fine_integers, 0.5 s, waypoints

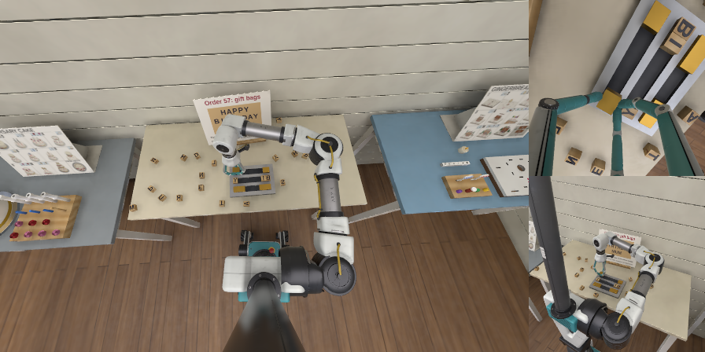R 468 148 57, -2 1 -100, -100 -9 2, 20, tips 0 -34 201, 6 4 200, -6 4 201. Base. Camera 118 -2 918, 36 1 -93, 1 -100 0
46763,14780,5675,23208,-21125,-373,1965,0,-3396,20113,592,417,20044,-615,424,20058,0,0,0

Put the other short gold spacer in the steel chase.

46707,14819,3821,23154,-21081,-110,454,0,-2222,19896,141,-428,19727,-174,-321,19763,2,10,-1
